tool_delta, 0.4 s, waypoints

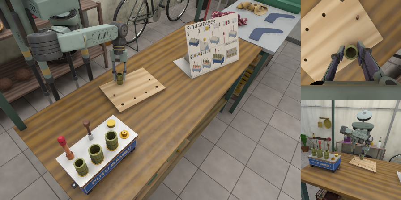R -120 712 790, 0 95 -32, -100 0 -1, 34. Base. Camera 781, 5 75 66, 100 -7 0

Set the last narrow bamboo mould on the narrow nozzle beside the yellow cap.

R504500495500500501495 B501499500
